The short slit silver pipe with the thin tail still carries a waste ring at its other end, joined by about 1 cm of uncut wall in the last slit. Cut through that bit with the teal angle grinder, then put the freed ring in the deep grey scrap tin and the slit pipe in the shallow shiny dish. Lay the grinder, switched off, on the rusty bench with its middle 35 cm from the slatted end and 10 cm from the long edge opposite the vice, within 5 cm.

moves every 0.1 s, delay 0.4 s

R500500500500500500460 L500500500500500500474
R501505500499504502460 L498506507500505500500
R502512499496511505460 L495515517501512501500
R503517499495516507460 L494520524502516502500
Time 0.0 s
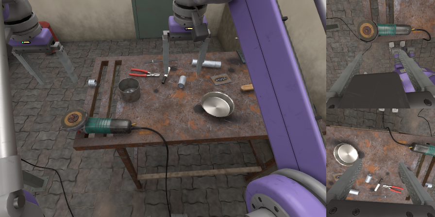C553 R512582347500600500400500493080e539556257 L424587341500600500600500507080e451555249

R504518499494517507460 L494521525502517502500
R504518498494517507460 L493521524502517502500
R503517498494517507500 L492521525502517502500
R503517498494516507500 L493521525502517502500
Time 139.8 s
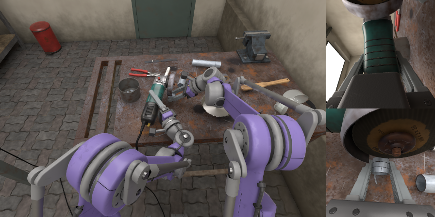C553 R507663391433571522528497596035e544571287 L485642374449499586497600499060e478569273

L500500500
L500500500501501499500
L500500500
L500499499501502500500
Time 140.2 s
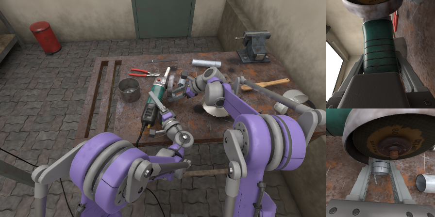C553 R507663391433571522528497596035e544571287 L485644374449500586499600499060e479570274

L501499500500502500500
L500498500500502500500
L501498500500502500500
hold
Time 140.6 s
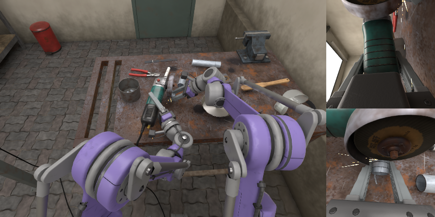C553 R507663391433572521527497596035e544571287 L485645374450500587500600500061e479570274

L501498499500502500500
hold
L500497499500502500500
L499492499
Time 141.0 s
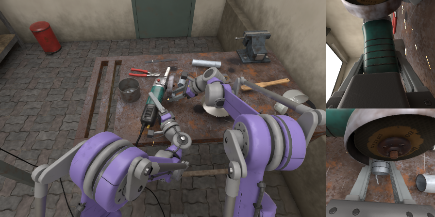C553 R507663391434571522528496596035e544571287 L485645374452500588500600500061e478570274

L499489499501501500500
L499491500
hold
L500497499
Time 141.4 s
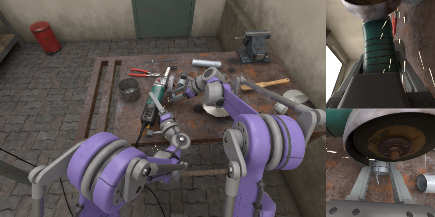C553 R507663391434572521527497596035e544571287 L485645374454501589500600499061e478570274

hold
hold
hold
L500497500
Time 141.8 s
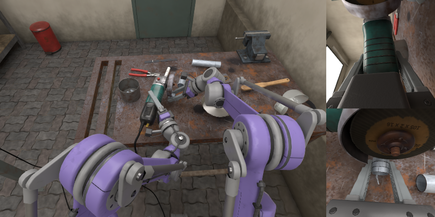C553 R507663391434572522528496596035e544571287 L485643374455501589499600499060e476568272

hold
hold
hold
hold
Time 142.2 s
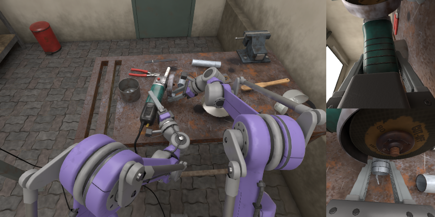C553 R507663391434572522528496596035e544571287 L485643374455501589499600499060e476568272

hold
hold
hold
hold
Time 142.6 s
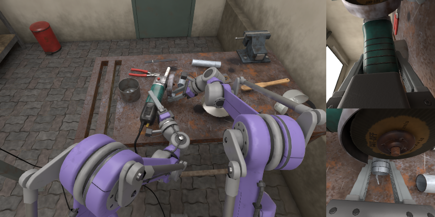C553 R507663391434572522528496596035e544571287 L485643374455501589499600499060e476568272

hold
hold
hold
hold
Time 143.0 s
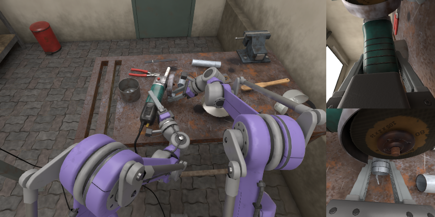C553 R507663391434572522528496596035e544571287 L485643374455501589499600499060e476568272

hold
hold
hold
hold
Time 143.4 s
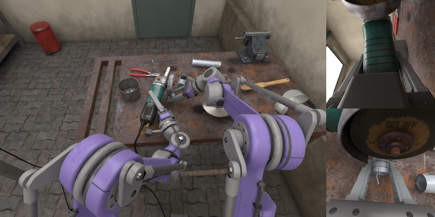C553 R507663391434572522528496596035e544571287 L485643374455501589499600499060e476568272

hold
hold
hold
hold
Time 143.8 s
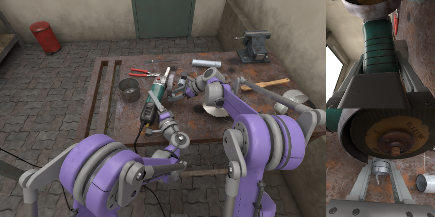C553 R507663391434572522528496596035e544571287 L485643374455501589499600499060e476568272

hold
hold
hold
hold
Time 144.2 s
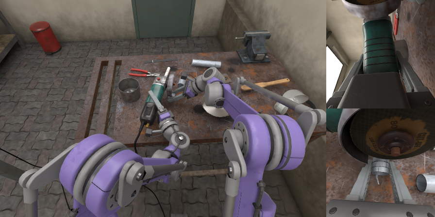C553 R507663391434572522528496596035e544571287 L485643374455501589499600499060e476568272

hold
hold
hold
hold
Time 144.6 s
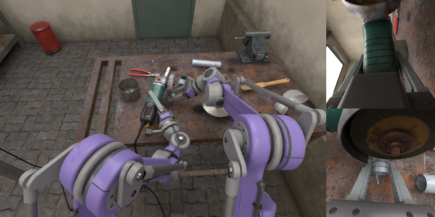C553 R507663391434572522528496596035e544571287 L485643374455501589499600499060e476568272

hold
hold
hold
hold
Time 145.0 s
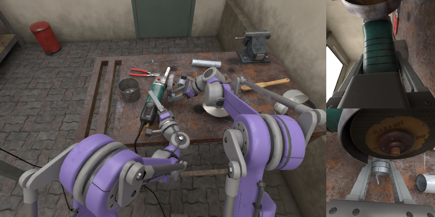C553 R507663391434572522528496596035e544571287 L485643374455501589499600499060e476568272

hold
hold
hold
hold
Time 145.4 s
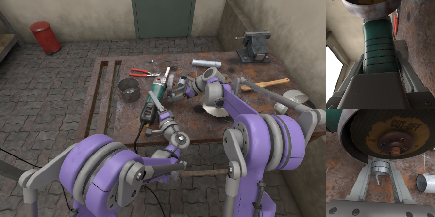C553 R507663391434572522528496596035e544571287 L485643374455501589499600499060e476568272

hold
hold
hold
hold
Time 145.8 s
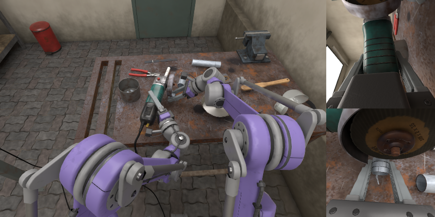C553 R507663391434572522528496596035e544571287 L485643374455501589499600499060e476568272

hold
hold
hold
hold
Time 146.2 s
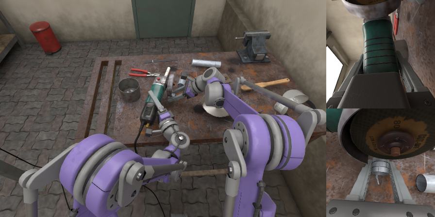C553 R507663391434572522528496596035e544571287 L485643374455501589499600499060e476568272

hold
hold
hold
hold
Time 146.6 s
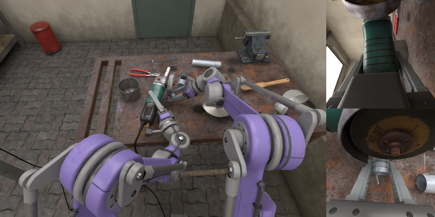C553 R507663391434572522528496596035e544571287 L485643374455501589499600499060e476568272

hold
hold
hold
hold
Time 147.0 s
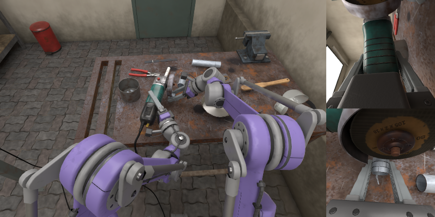C553 R507663391434572522528496596035e544571287 L485643374455501589499600499060e476568272

hold
hold
hold
hold
